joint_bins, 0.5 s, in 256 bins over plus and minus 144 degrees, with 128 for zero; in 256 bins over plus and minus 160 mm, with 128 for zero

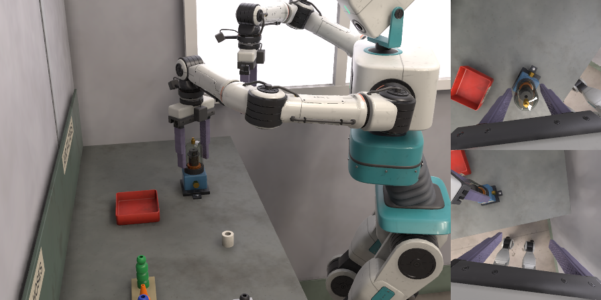R joints 114 17 -92 88 -67 96 -109, 439 -39 199, 0 0 -100, 0 -100 0, 128. L joints 97 26 -90 71 -85 95 -167, 561 159 93, 0 0 -100, -53 -85 0, 76. Torso joints 328. Camera 176 1584 748, 19 -90 -39, -98 -20 -1

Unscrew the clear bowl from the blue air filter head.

128 128 128 128 128 128 128 255 128 128 128 128 128 127 128 72 128
